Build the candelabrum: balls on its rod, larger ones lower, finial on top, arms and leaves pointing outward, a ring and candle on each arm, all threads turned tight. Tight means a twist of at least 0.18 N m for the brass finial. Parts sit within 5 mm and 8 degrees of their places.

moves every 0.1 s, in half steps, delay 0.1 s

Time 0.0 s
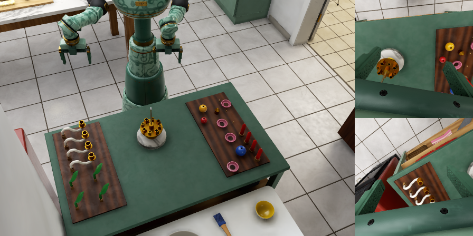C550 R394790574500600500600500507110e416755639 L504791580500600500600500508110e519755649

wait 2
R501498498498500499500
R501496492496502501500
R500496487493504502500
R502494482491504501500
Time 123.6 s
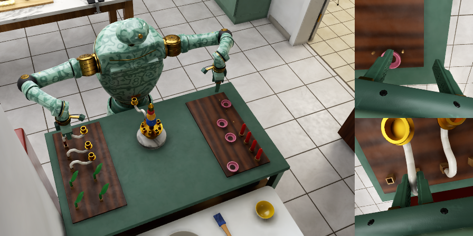C550 R386851506500600500538500407012e334810554 L572847595500600500489500599070e586813663

R526412531500496500500
R542422551500496500500e513464492
R554440568500496500500
R564462577503494499500
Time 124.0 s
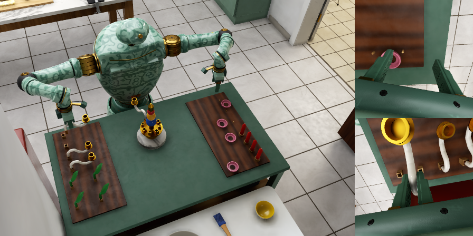C550 R391834513500600499540499408012e336804552 L572847595500600500489500599070e586813663

R571478579503492499500
R579484576503494499500
R587484570501494498500
R592484561501494498500
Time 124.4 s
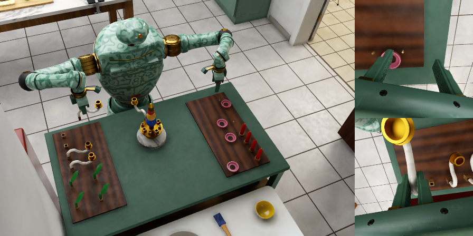C550 R407827529500600500544500410012e342798547 L572847595500600500489500599070e586813663

R595484551503494499500e577458451
R599484546503494497500e582458455
R602482543501494496500e596464455
R604482537501494498500
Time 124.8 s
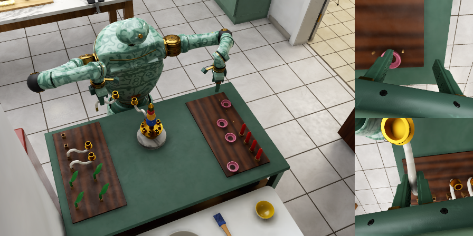C550 R427824540500600500548500412012e358789537 L572847595500600500489500599070e586813663

R605484533501494498500
R606484530501492496500
R607484526501492496500
R607484520501494498500
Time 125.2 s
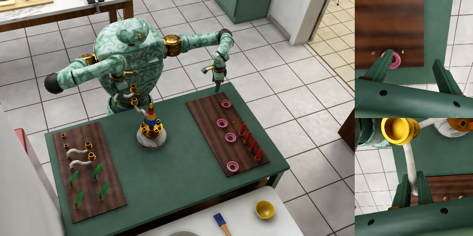C550 R447820547500600500552500414012e382782530 L572847595500600500489500599070e586813663

R609484514501494498500
R609484506501494498500
R608484497501494496500
R610486485499494496500
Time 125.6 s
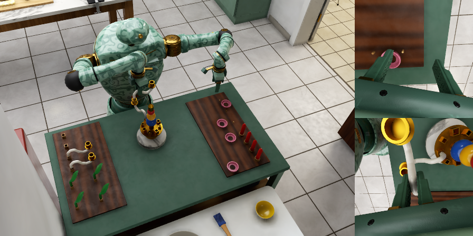C550 R473816551500600501556501417012e405777531 L572847595500600500489500599070e586813663

R607490473499494497500
R599506465499494497500
R585528456499494497500
R553558454499496497500
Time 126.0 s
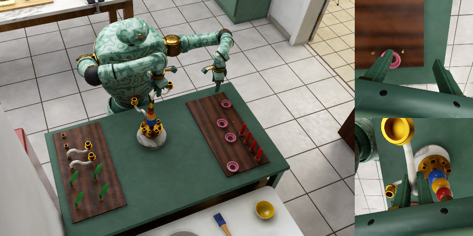C550 R496815546500600502560501420012e425775537 L573847595500600500489500599070e586813663

R519580460499498497500
R496576472499498497500
R488554484
R492526493
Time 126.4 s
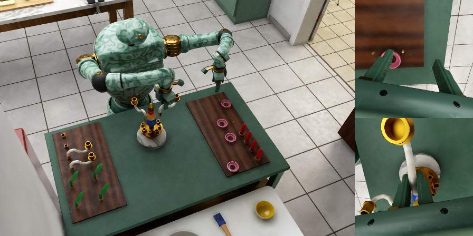C550 R502829537501600501562500421012e430783534 L572847595500600500489500599070e586813663

R496508499
hold
hold
hold
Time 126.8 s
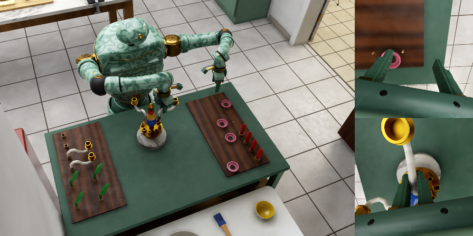C550 R501833536501600501562500421012e429786533 L572847595500600500489500599070e586813663

R498502499503500499500
R497504497503502499500
R497506497
R498508499
R499508502
